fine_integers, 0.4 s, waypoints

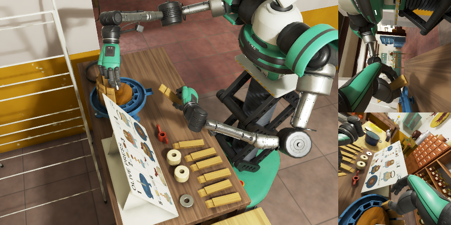R 625 -137 235, 0 6 -100, 50 86 5, 23, tips 15 28 125, 24 66 126, 7 66 126, -10 39 63, -22 40 58. L 427 -23 143, 27 -74 -62, 79 54 -30, 24, tips 15 -28 124, 23 -67 126, 6 -67 125, -10 -43 56, -22 -42 51. Base. Camera 877 710 1018, -33 -59 -74, -88 47 2
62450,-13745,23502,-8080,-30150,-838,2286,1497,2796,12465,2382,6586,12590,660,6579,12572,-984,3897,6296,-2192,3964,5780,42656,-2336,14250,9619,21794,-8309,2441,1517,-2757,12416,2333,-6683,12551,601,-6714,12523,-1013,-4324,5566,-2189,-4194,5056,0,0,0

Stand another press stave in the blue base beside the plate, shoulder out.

54600,-11664,27332,-1659,-29745,-3007,2284,1467,2738,12465,2383,6577,12591,657,6586,12569,-984,4023,6528,-2118,3964,5939,44758,-5138,17226,11234,17907,-10194,972,1575,-3519,12250,2291,-6268,12465,569,-6401,12442,-1027,-4352,5552,-2149,-4194,5051,4,12,2
